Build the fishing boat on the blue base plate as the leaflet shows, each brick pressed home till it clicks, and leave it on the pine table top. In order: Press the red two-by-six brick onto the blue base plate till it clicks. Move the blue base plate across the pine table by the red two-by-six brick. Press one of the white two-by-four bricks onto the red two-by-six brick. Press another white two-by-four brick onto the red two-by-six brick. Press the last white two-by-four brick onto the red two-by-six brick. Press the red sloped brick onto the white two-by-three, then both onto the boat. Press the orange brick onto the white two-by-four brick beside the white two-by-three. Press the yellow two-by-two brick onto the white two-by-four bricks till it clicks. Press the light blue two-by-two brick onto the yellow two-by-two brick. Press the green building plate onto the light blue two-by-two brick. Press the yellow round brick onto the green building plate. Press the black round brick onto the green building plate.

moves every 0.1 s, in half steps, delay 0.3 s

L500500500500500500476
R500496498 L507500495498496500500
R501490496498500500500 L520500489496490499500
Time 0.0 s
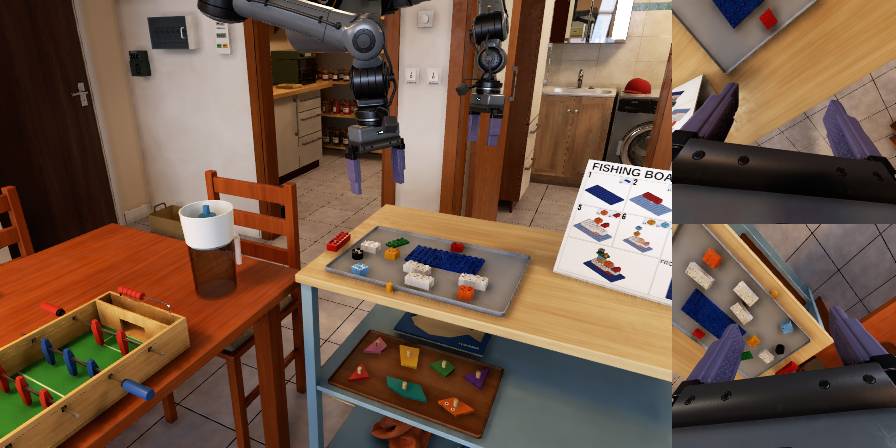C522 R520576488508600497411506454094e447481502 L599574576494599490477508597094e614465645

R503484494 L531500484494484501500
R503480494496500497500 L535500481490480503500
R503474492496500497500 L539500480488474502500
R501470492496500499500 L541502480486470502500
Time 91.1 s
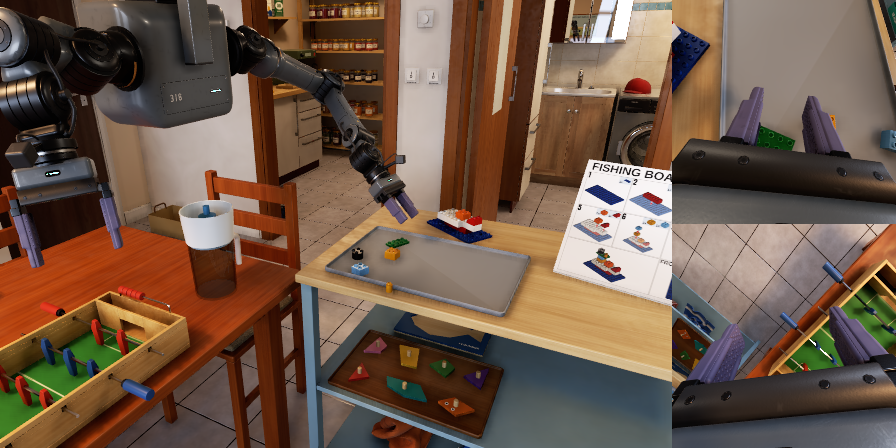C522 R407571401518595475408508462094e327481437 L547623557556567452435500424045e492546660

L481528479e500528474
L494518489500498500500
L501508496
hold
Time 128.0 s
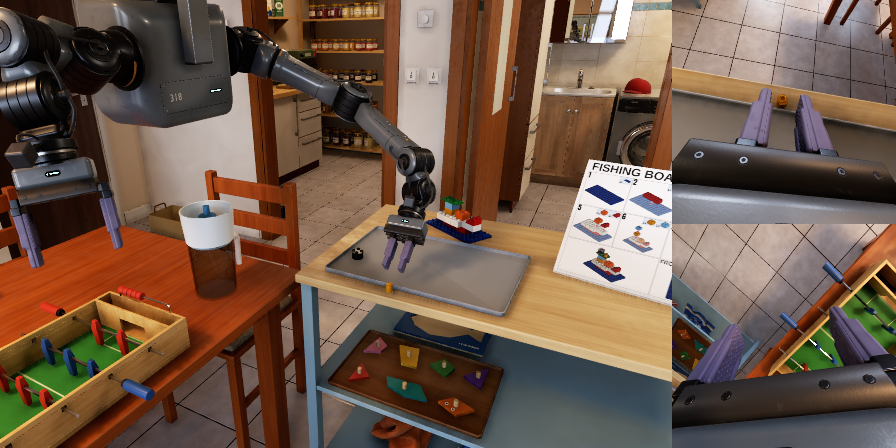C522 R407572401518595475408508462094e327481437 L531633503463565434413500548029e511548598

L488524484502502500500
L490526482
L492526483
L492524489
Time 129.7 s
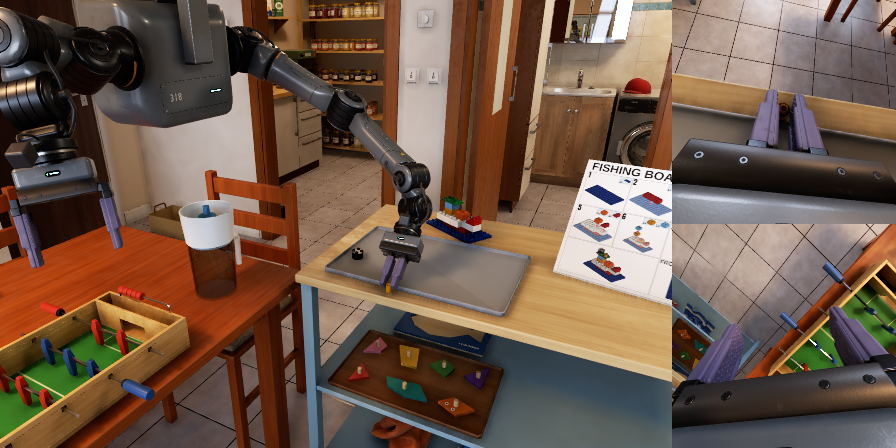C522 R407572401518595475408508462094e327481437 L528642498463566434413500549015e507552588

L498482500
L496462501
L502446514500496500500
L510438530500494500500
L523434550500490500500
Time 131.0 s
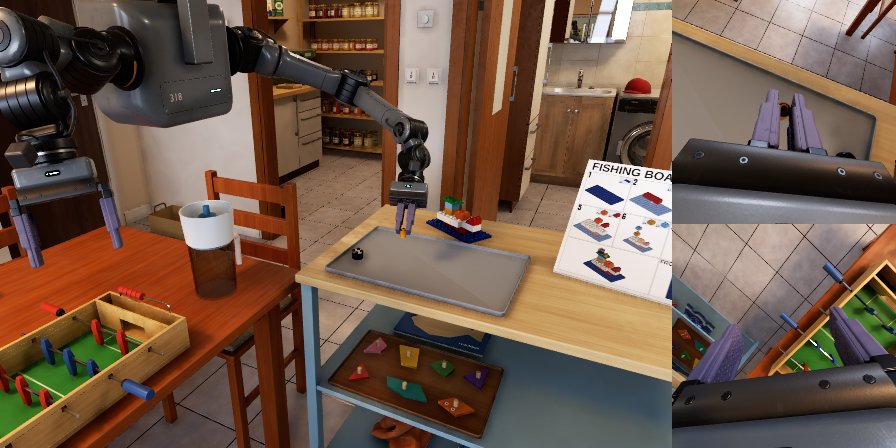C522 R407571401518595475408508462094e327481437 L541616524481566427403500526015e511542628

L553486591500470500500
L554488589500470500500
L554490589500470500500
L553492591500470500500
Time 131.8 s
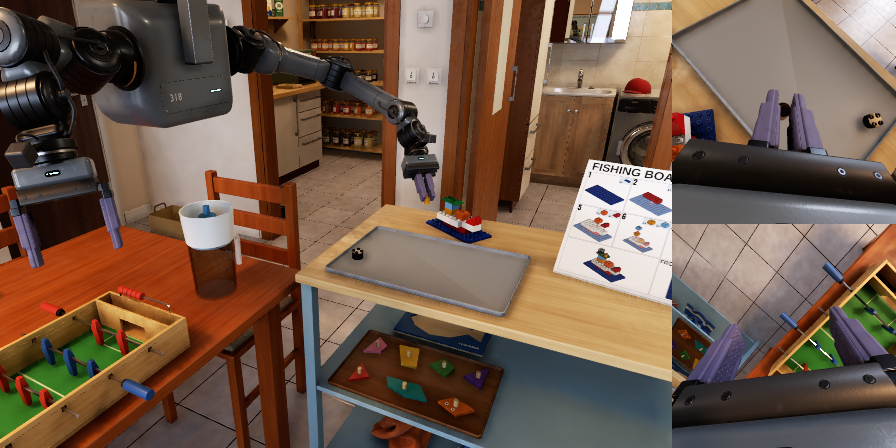C522 R407571401518595476408508462094e327481437 L563609565515566426402500481015e499533658

L554506589500478500500
L549510580500482500500
L541514567500486498500
L532516545500490498500
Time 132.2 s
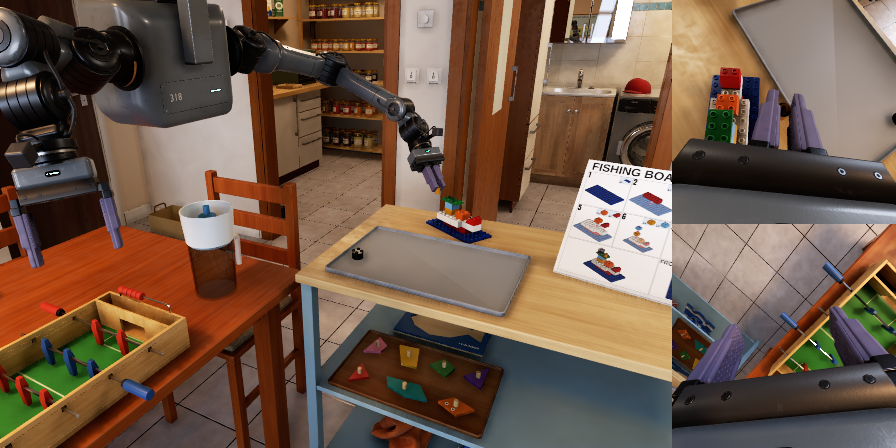C522 R407571401518595475408508462094e327481437 L575609585528566430408500462015e495530665

L522518528500494500500
L512514512500496500500
L506510501
hold
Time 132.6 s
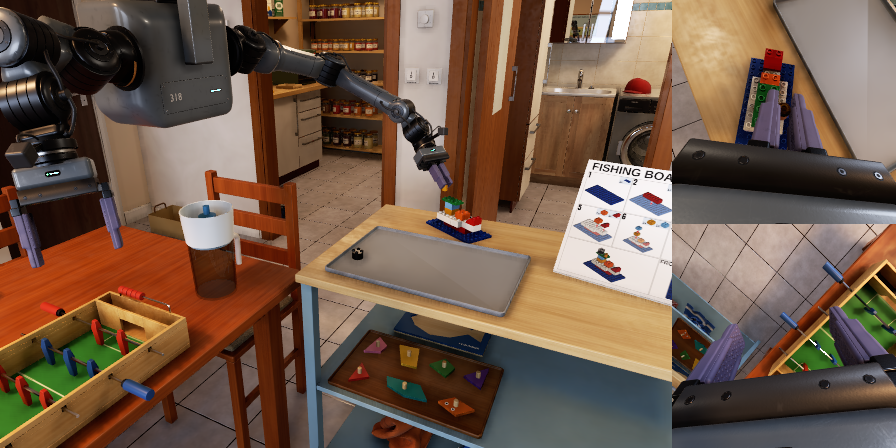C522 R407572401518595475408508462094e327481437 L583612598535565433412500453015e494530666

hold
hold
L508500485
L519502468
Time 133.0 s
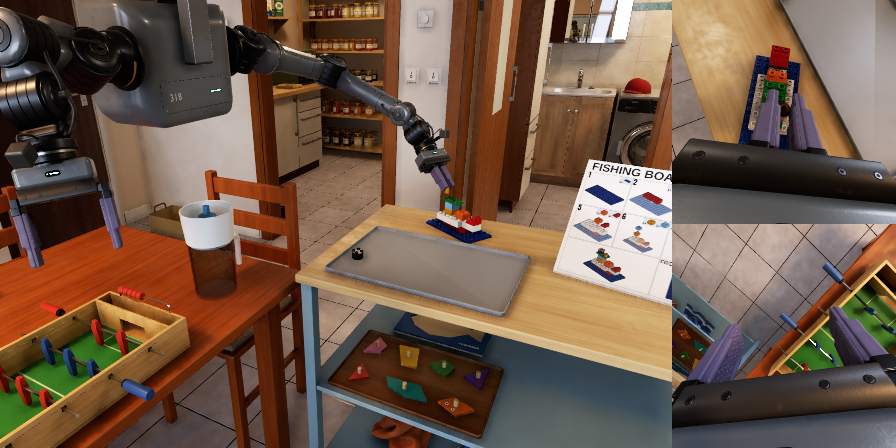C522 R407571401518595475408508462094e327481437 L585614599536565433412500452015e494532665

L524504459
L524506463502500502500
L516512476
L508514487
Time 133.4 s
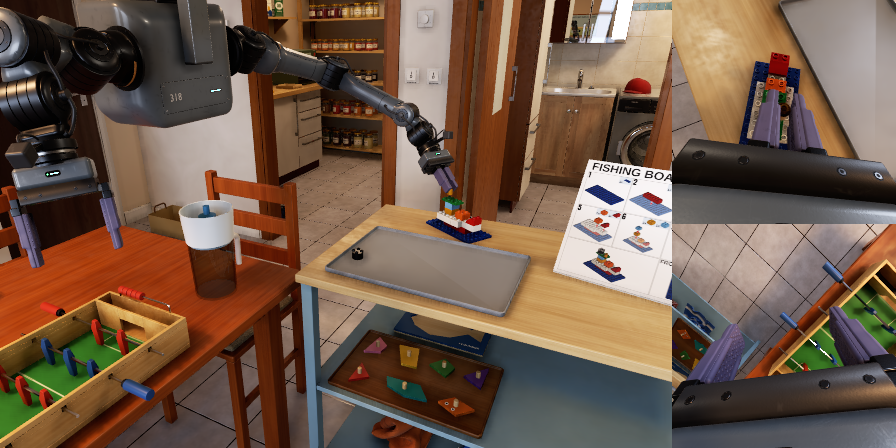C522 R407572401518595475408508462094e327481437 L587614594536565433412500452015e496533663

L501512496
L500508500
L500506500
L500506500
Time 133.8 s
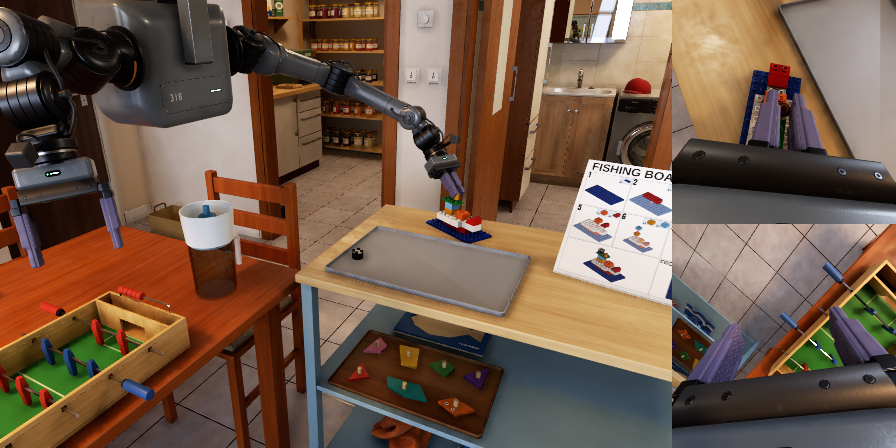C522 R407571401518595475408508462094e327481437 L590617590535566434412499452015e500536657

L500506500
L500504500
hold
L500502500
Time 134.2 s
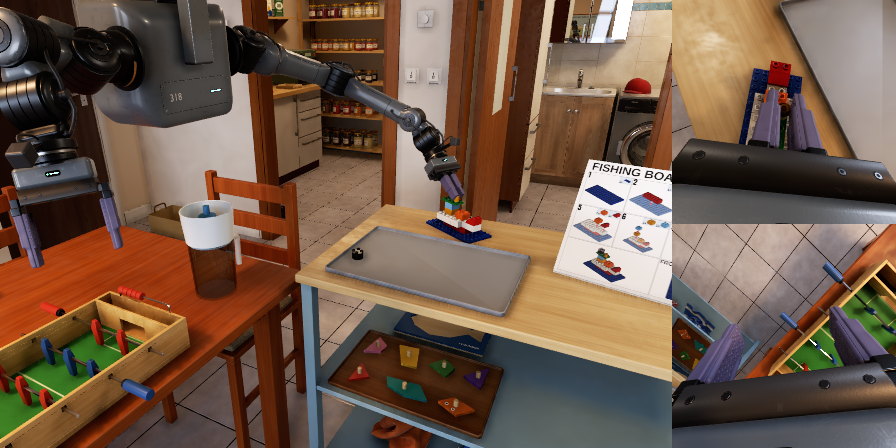C522 R407572401518595475408508462094e327481437 L590618590535566434412499452015e500537656

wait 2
L498506500
L498510500
L496512501
L496510501502500500500
hold
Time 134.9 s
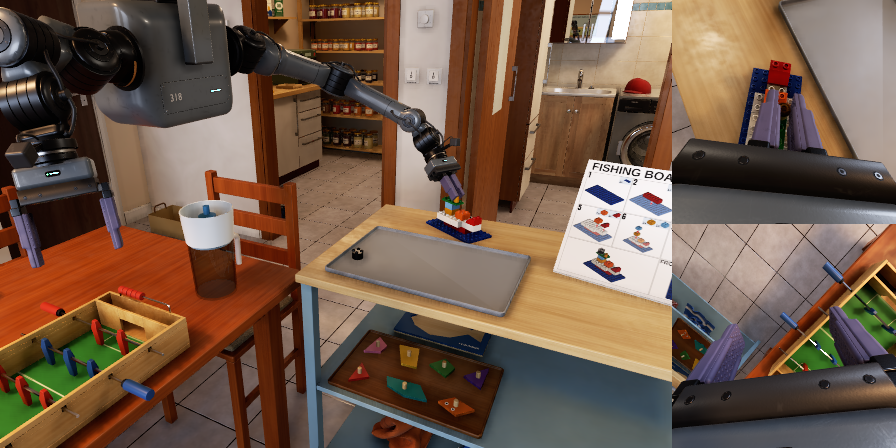C522 R407572401518595475408508462094e327481437 L590619590536566434412499452015e500537656

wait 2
L498504502
L500502502
L500500502500500500500
L500500502500500500519
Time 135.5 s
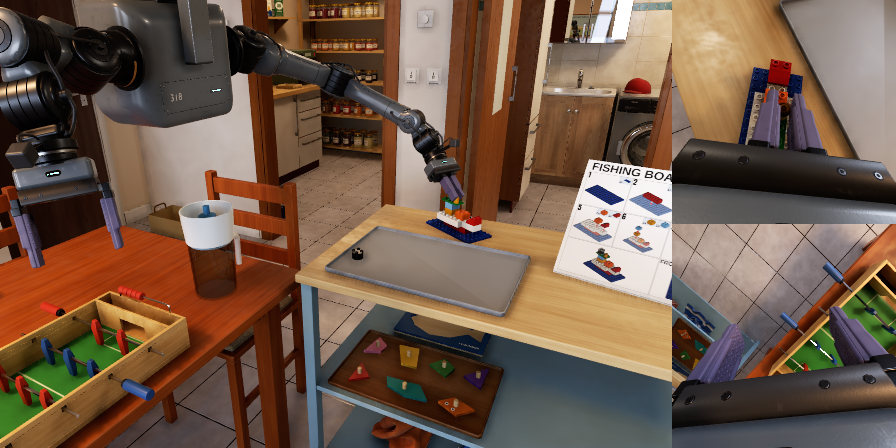C522 R407572401518595475408508462094e327481437 L590619590536566434412500452015e500538656

hold
hold
hold
hold
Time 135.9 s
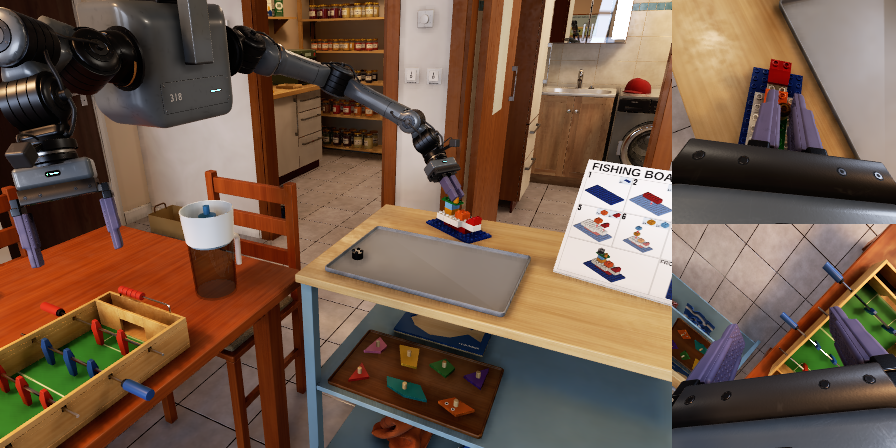C522 R407572401518595475408508462094e327481437 L590619590536566434412500452015e500537656

hold
L500496498
L498482498
L496462497
L487444494
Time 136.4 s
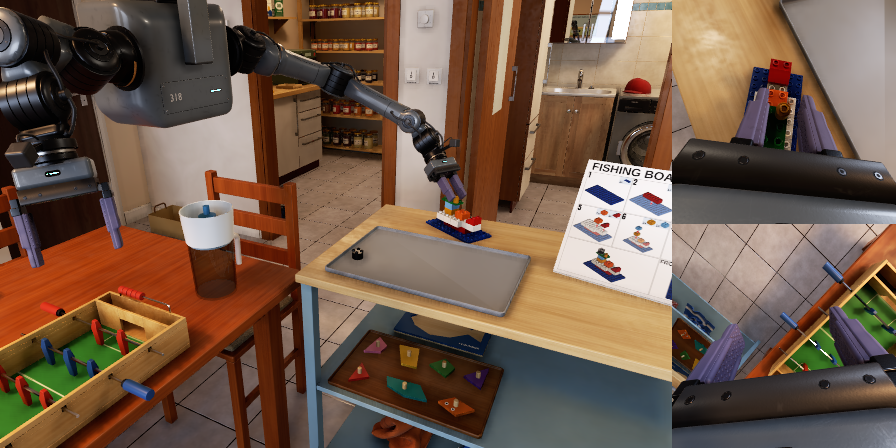C522 R407571401518595475408508462094e327481437 L590619590536566434412500452034e500537656

L473434488500500500511
L447440474
L423454462
L407474456502500502500
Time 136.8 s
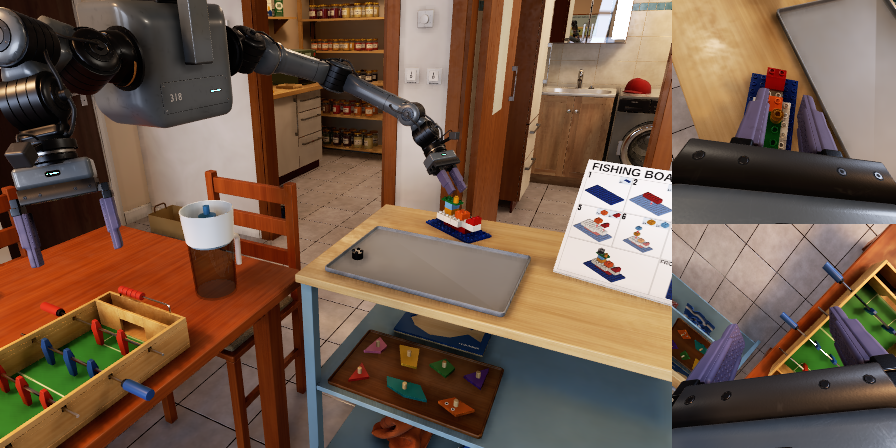C522 R407571401518595475408508462094e327481437 L589612589536566434412500452034e498534659

L402494453
L402506451500500500500
L404516454500498500500
L403522455502498502500
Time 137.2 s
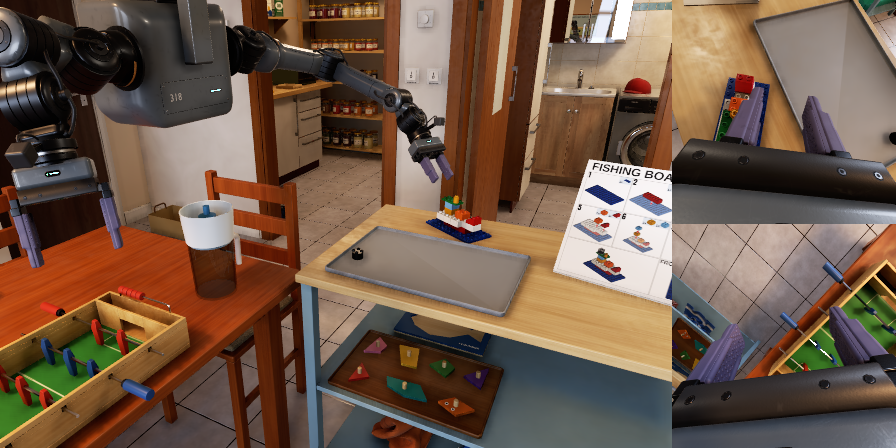C522 R407572401518595476408508462094e327481437 L574601582536567435412500452045e492526669

L405526456
L408530454
L408534454502500500500
L409538456e508526485
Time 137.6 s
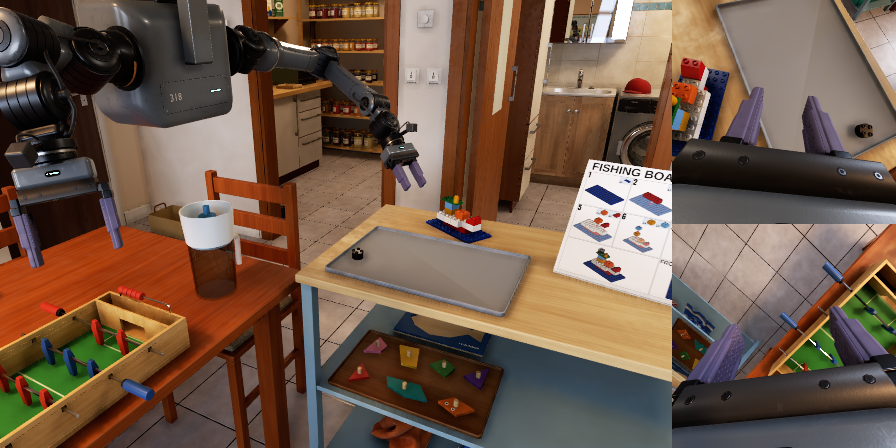C522 R407571401518595475408508462094e327481437 L552604571536568436413500451045e489525672

L409544456
L415548457502500502500
L419556458
L433556460
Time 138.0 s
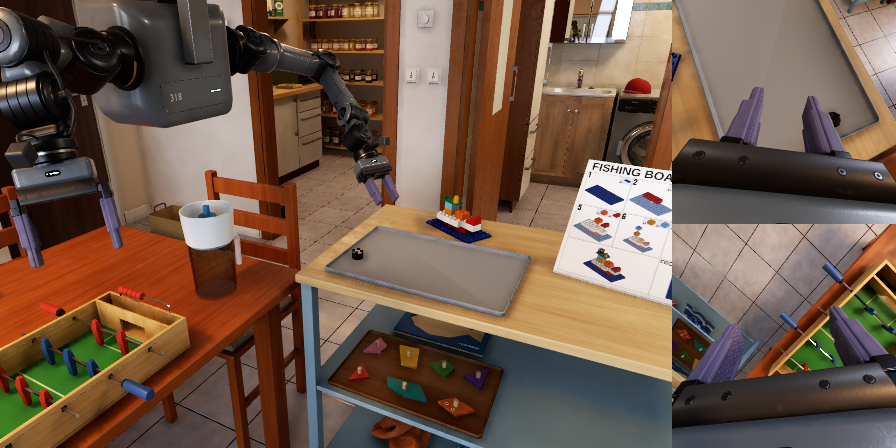C522 R407571401518595475408508462094e327481437 L531612561536569437413500450045e489529671

L448556468
L467546477
L484536486
L495522493
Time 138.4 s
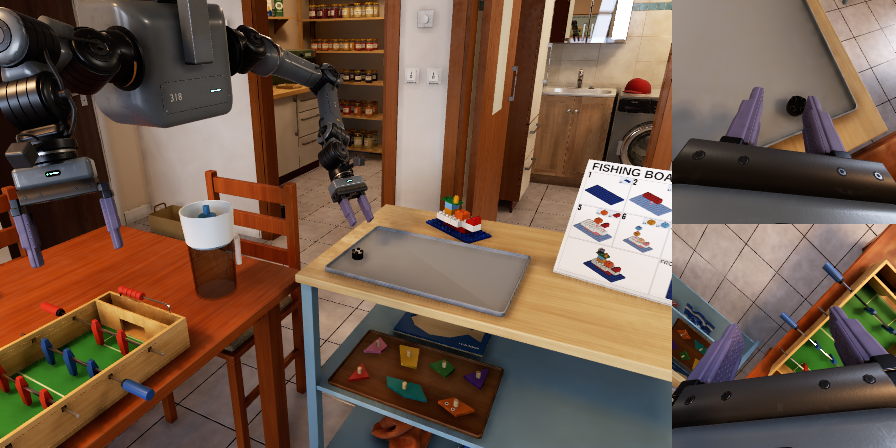C522 R407571401518595475408507462094e327481437 L514623551535570438413500450045e490541665

L500510498
L502504500
hold
hold
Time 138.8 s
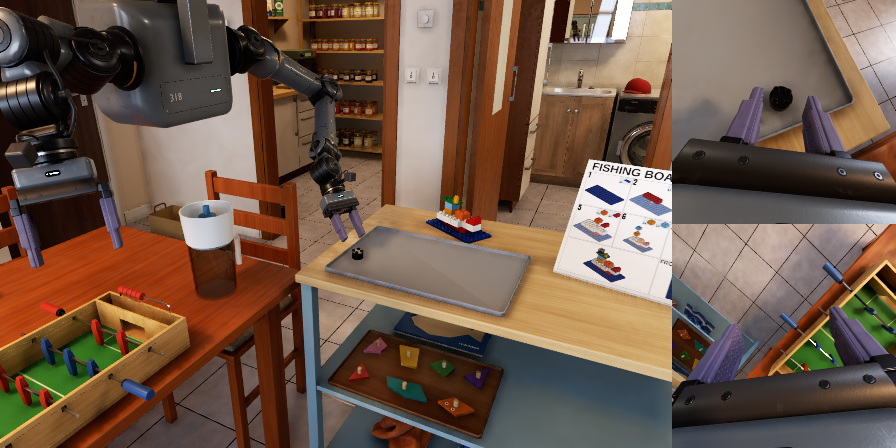C522 R407571401518595475408508462094e327481437 L510632547536569437413500450045e490549661

L505508493
L508516487
L509522483
L511526483502498498500
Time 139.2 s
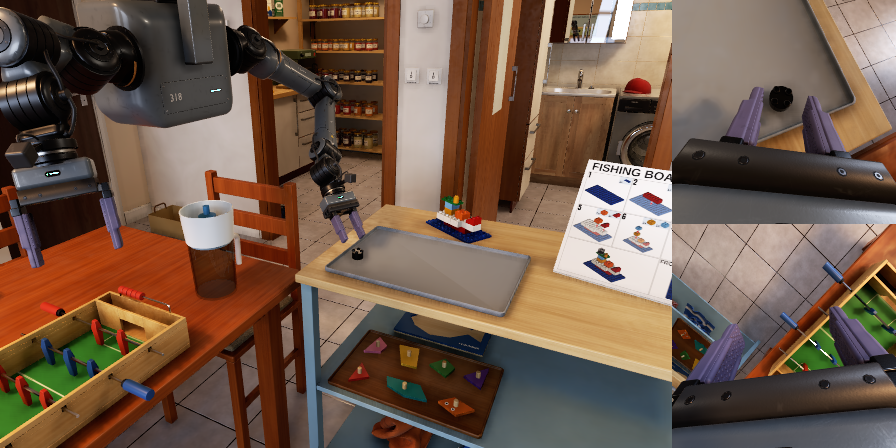C522 R407572401518595475408508462094e327481437 L510632547535570437413500450045e490549660

L510526485
L508524487500500500500
L505518493
L503512496
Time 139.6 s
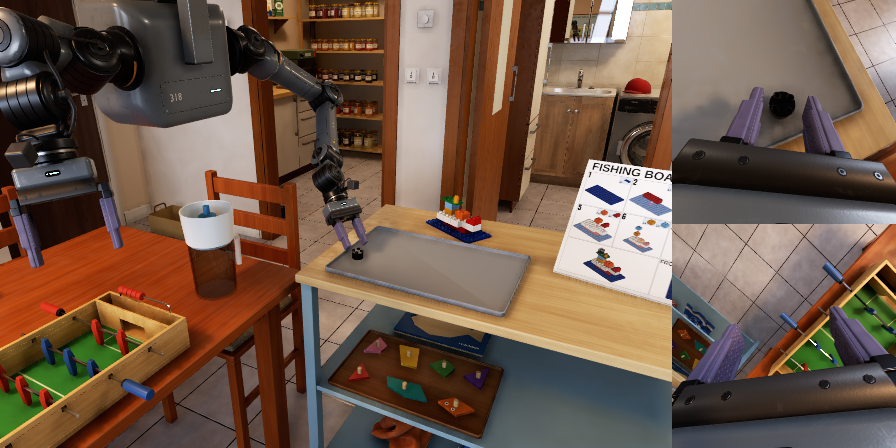C522 R407571401518595475408508462094e327481437 L512637544536570438413500450045e490553656

hold
hold
L500500500500500500460
L500500500500500500460
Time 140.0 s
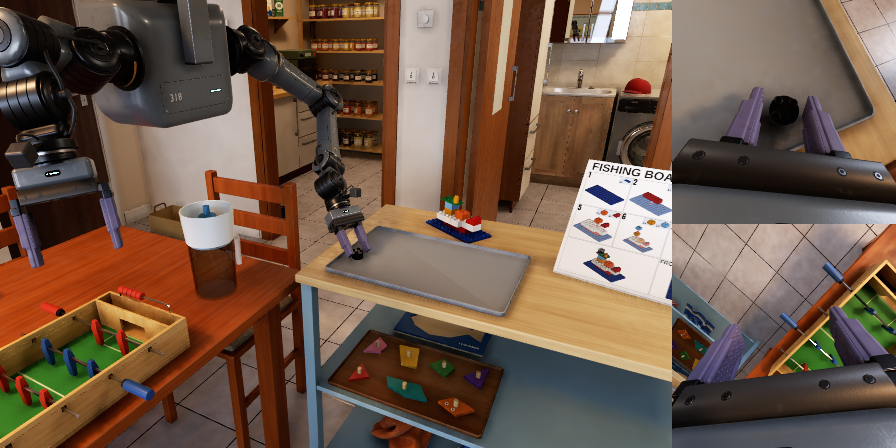C522 R407572401518595475408508462094e327481437 L513641542536570438413500450045e491556654

L500500500500500500460
hold
hold
L500500500500500500469
hold
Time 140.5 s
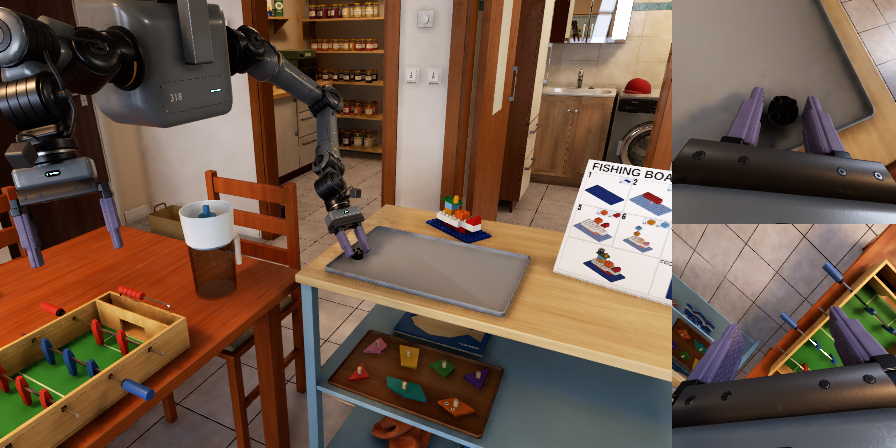C522 R407572401518595475408508462094e327481437 L513641542536570438413500450037e491556654

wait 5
L509486507
L517470519
L535466535
L551466550
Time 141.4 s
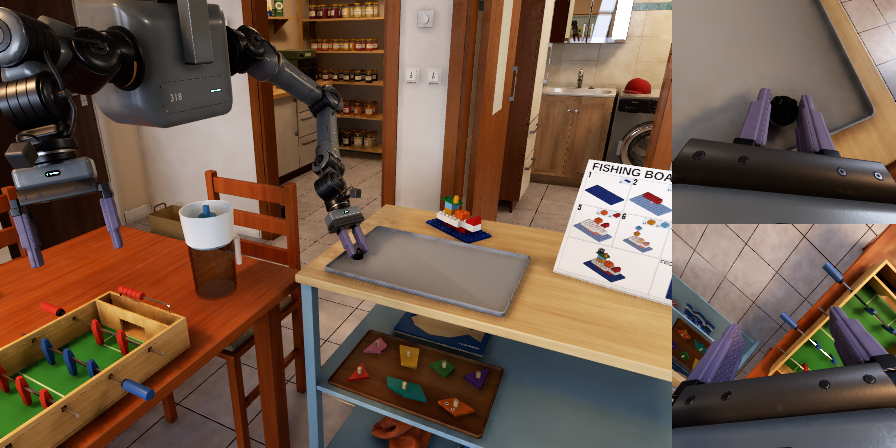C522 R407571401518595475408508462094e327481437 L513641542536570438413500450031e491556654

L564466562
L571466569
L576466574
L576466574
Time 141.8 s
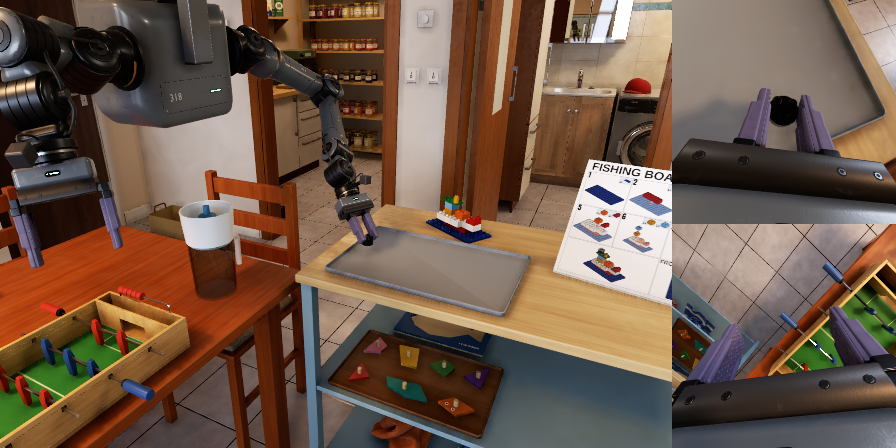C522 R407571401518595475408508462094e327481437 L522633551536570438413500450031e491548660

L574466574
L574468576500502500500
L576468576
L578468574
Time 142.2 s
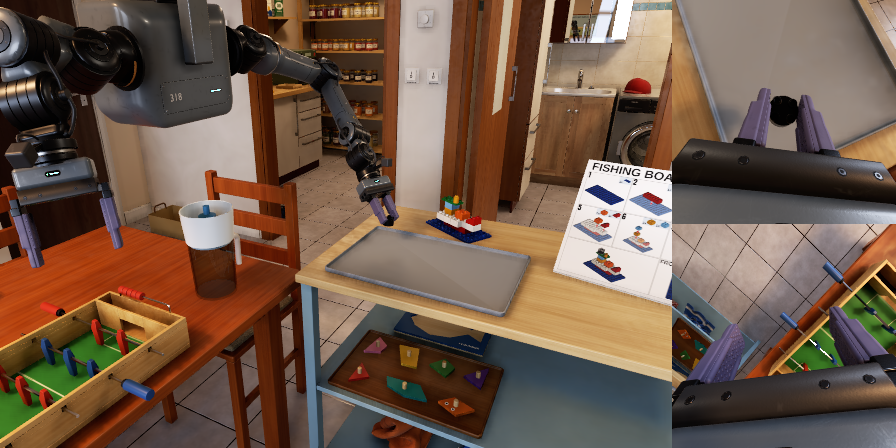C522 R407572401518595476408508462094e327481437 L539626568536570438413500450031e490536668

L576470574
L576472574
L578474574
L576474572
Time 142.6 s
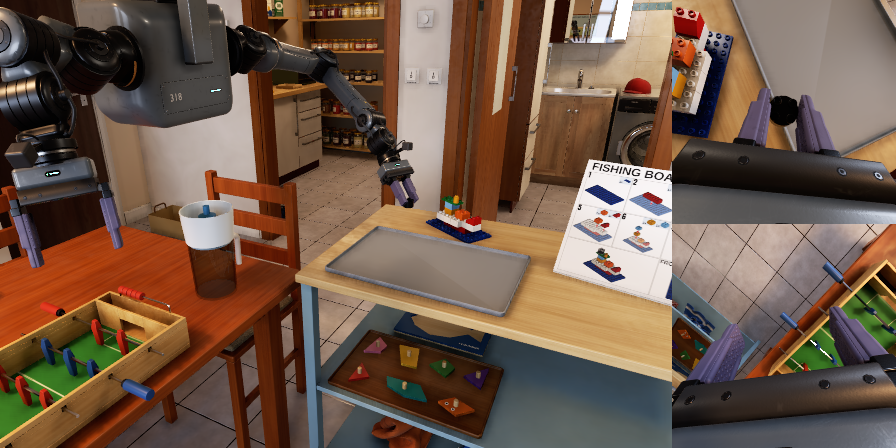C522 R407571401518595475408508462094e327481437 L555618584535570438413500451031e488527673

L571478565
L563486554
L549494538
L535500523
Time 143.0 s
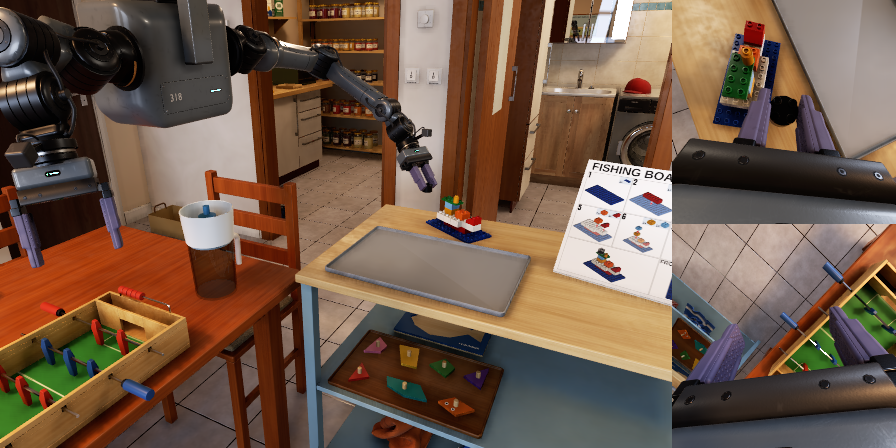C522 R407571401518595475408508462094e327481437 L572612601535570437413500451031e488524673

L523502511
L510504501
L504504499
hold
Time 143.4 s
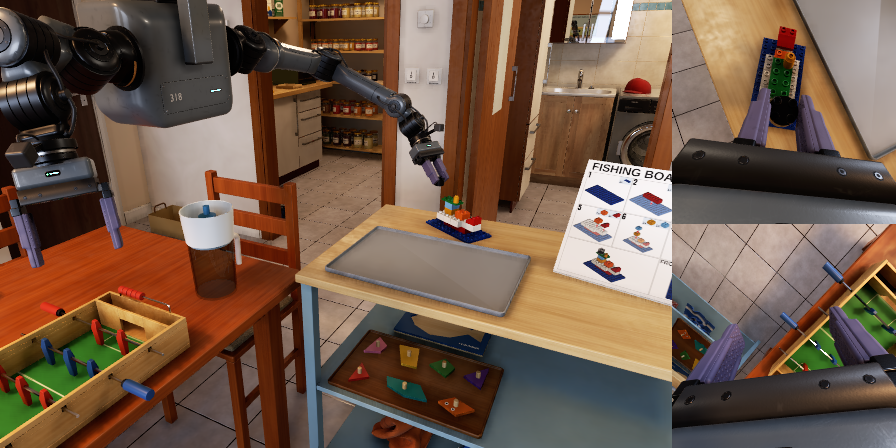C522 R407572401518595475408508462094e327481437 L581611609535570437413500451031e490526670

hold
hold
L509502483500502500500e514502488
L517504464
L523510457500502500500
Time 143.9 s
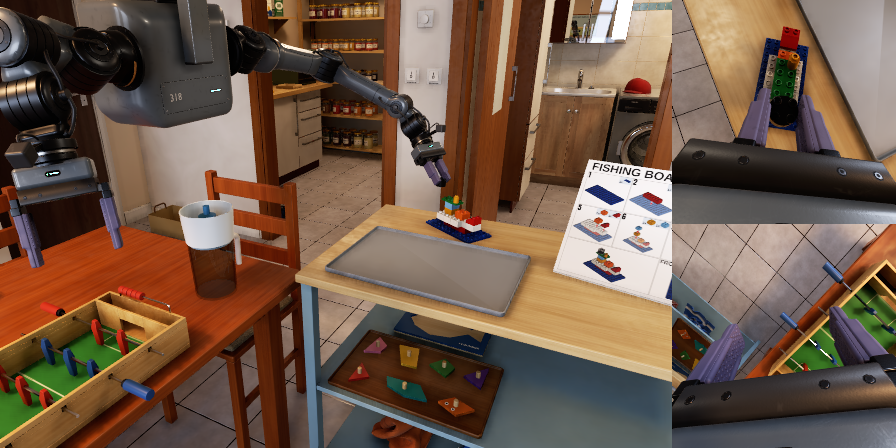C522 R407572401518595475408508462094e327481437 L582612609535570438413500451031e491527669

L520520462
L511522477
L505522491
L502516500
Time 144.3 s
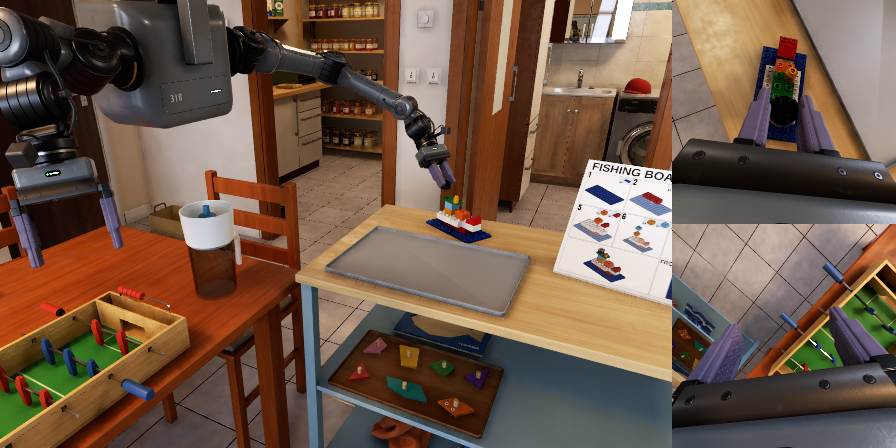C522 R407571401518595475408508462094e327481437 L586613603535570437412500452031e495530665

L500508500
L500504500
L500506500
L500506500
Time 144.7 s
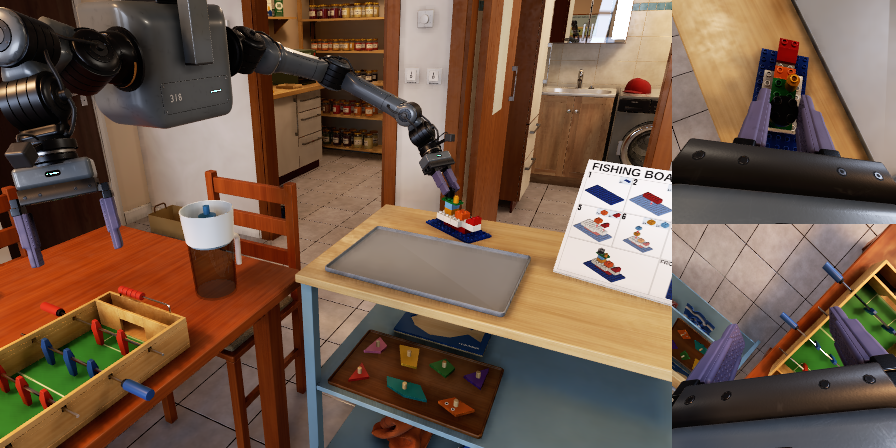C522 R407571401518595475408508462094e327481437 L587618599534570437412500452031e497533661

L500504500
hold
hold
L498510502502502500500
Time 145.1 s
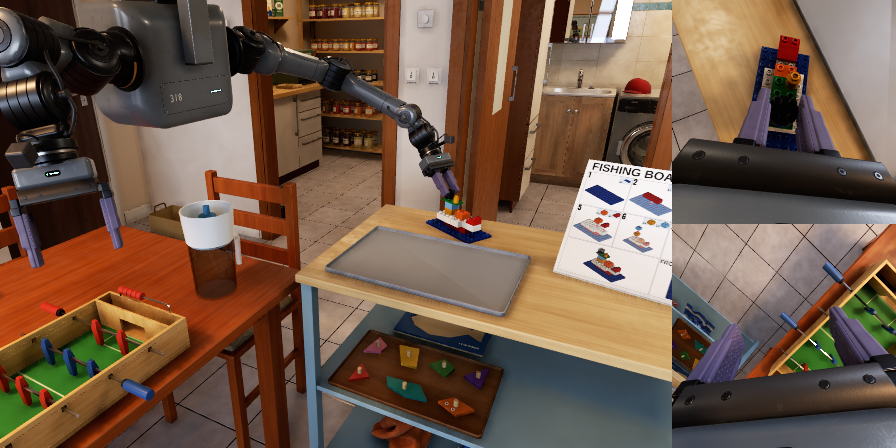C522 R407572401518595475408508462094e327481437 L587619599534570437412500452031e498533661

L496516501
L494518501504500501500
L492518501
L492518501
hold
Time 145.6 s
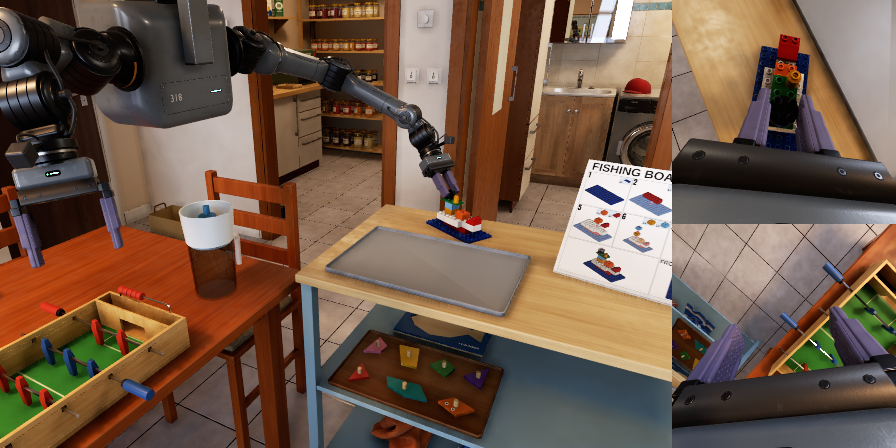C522 R407571401518595475408508462094e327481437 L587619599534570437412500453031e498534660

hold
L496508501502500500500
L498502500500502500500
L500500500
L500500500500500500519
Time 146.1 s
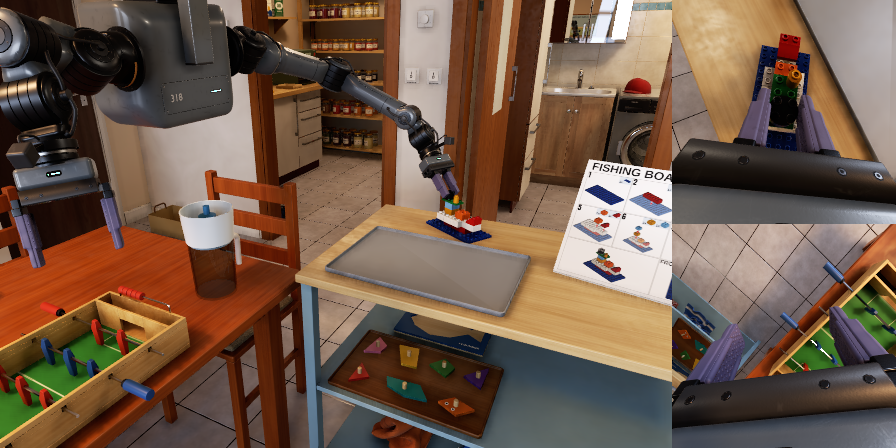C522 R407572401518595475408508462094e327481437 L587620599535570437412501452031e498534661

hold
hold
hold
hold
hold
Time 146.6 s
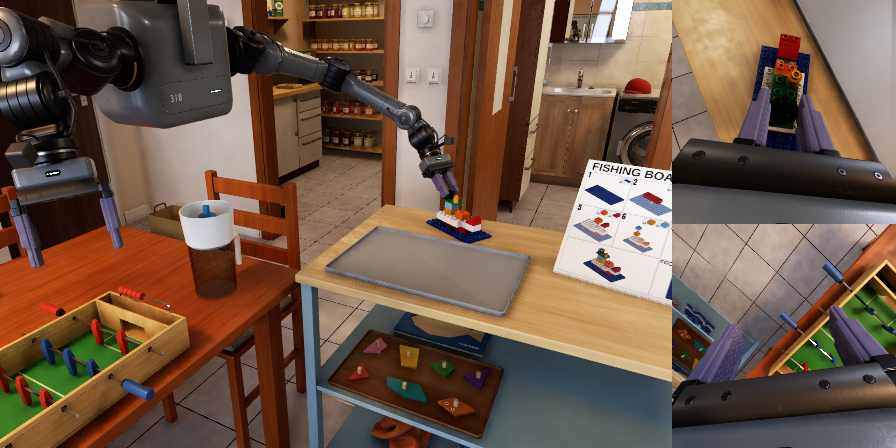C522 R407571401518595475408508462094e327481437 L587620599535569437412501453031e498534660

L500498500
L497486504
L495474509
L491464523
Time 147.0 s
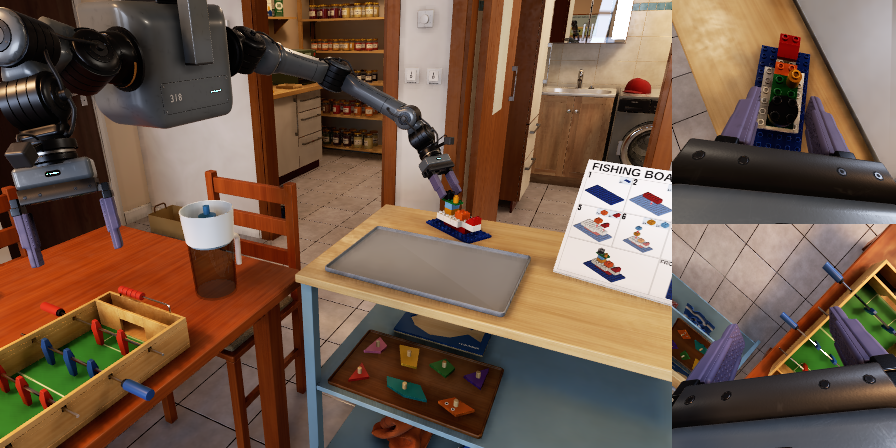C522 R407571401518595475408508462094e327481437 L587620599534569437412501453050e498534660

L483460536
L475458549
L470458556
L472462554
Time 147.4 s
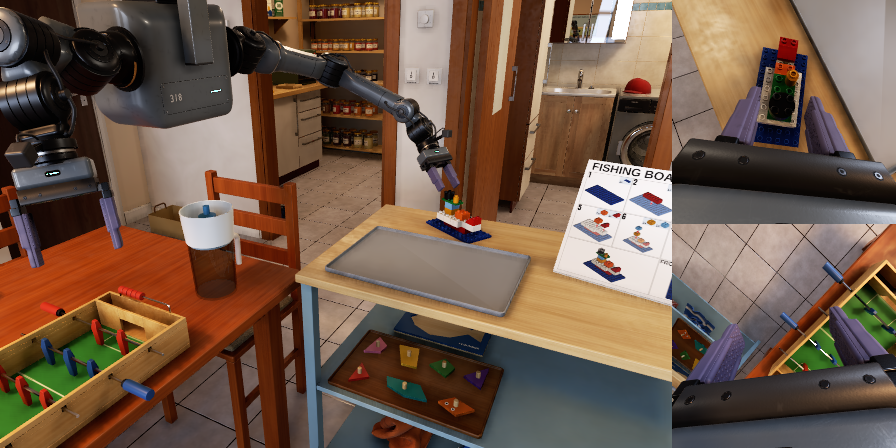C522 R407571401518595475408508462094e327481437 L585613603535569437412501453050e496531664

L475470547
L481478536
L486486526
hold
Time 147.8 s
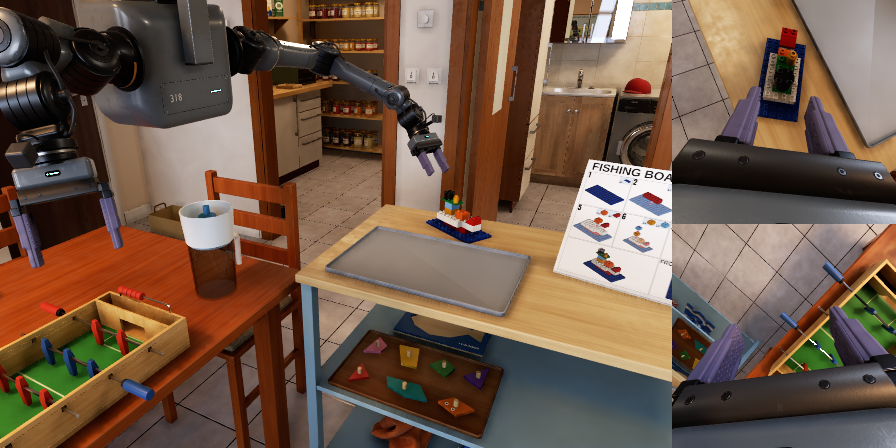C522 R407572401518595476408508462094e327481437 L579605615535570437412501453050e488522673

L497500504
hold
hold
hold
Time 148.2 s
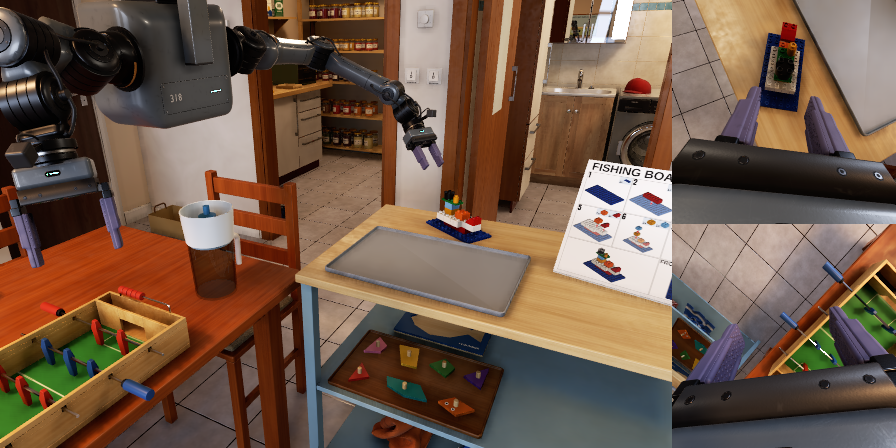C522 R407572401518595475408508462094e327481437 L577602619535569437412501453050e484518676

hold
hold
hold
hold
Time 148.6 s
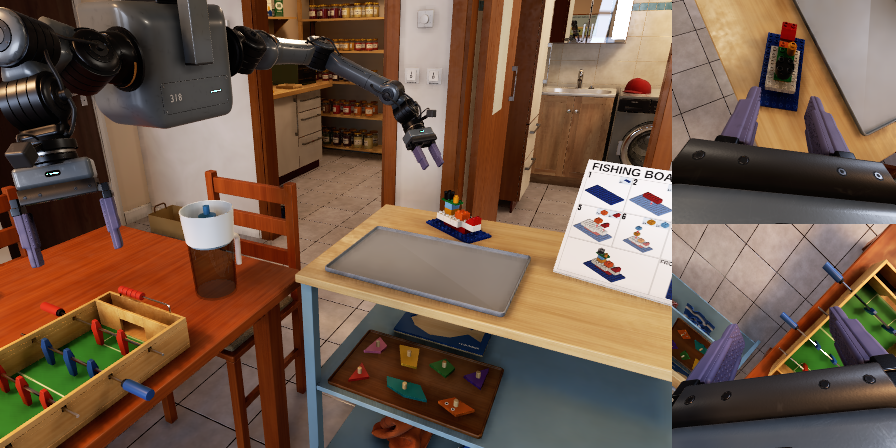C522 R407571401518595475408508462094e327481437 L577602619534569437412501453050e484518677

hold
hold
hold
hold
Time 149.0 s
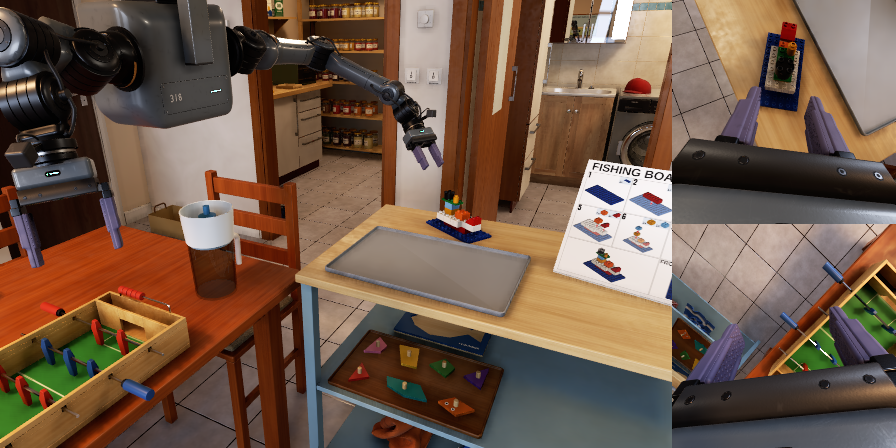C522 R407572401518595475408508462094e327481437 L577602619534569437412501453050e484518677

done
